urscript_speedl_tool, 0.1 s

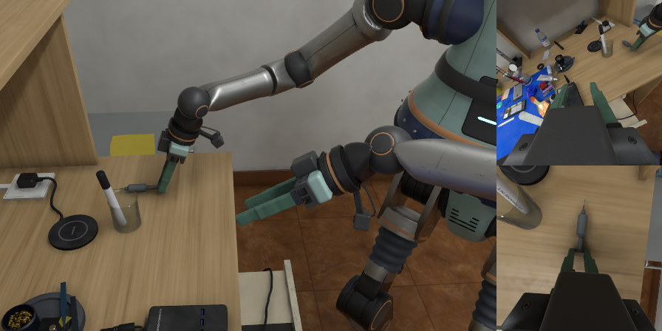R -199 678 837, -38 92 -3, -9 -1 100, 18. L 2 484 533, -83 56 8, 26 24 94, 42. Camera 697, 0 60 80, 100 0 0

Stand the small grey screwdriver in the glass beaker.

speedl(in_tool([0.015, 0.000, -0.036, 0.00, 0.00, 0.00]), a=5) # right
rq_move(255) # right
speedl(in_tool([0.000, 0.000, 0.000, 0.00, 0.00, 0.00]), a=5) # left
rq_move(120) # left
